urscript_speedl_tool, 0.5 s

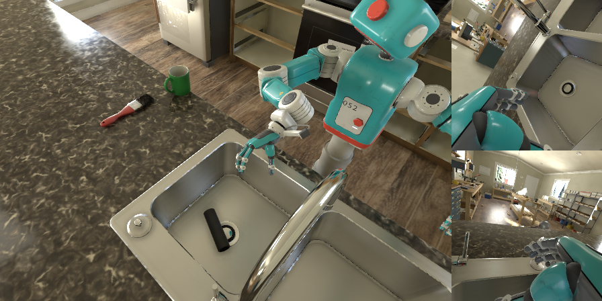R 69 466 331, -10 73 -68, -96 -24 -12, 57, tips 10 -2 82, 14 64 83, 3 64 83, -8 65 80, -19 65 70. L 458 495 241, 0 100 0, 68 0 73, 63, tips 10 8 81, 14 -69 82, 3 -70 83, -8 -70 80, -19 -69 68. Camera 869, 1 77 64, 100 -1 0

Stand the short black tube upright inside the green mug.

speedl(in_tool([-0.133, 0.101, -0.005, 0.24, -0.58, -0.23]), a=5) # right
rq_move(24) # right
set_thumb([0.000, 0.000, 0.000]) # right
set_index([0.000, 0.000, 0.000]) # right
set_middle([0.000, 0.000, 0.000]) # right
set_ring([0.000, 0.000, 0.000]) # right
set_little([0.000, 0.000, 0.000]) # right
speedl(in_tool([0.000, 0.000, 0.000, 0.00, 0.00, 0.00]), a=5) # left
rq_move(0) # left
set_thumb([0.000, 0.000, 0.000]) # left
set_index([0.000, 0.000, 0.000]) # left
set_middle([0.000, 0.000, 0.000]) # left
set_ring([0.000, 0.000, 0.000]) # left
set_little([0.000, 0.000, 0.000]) # left
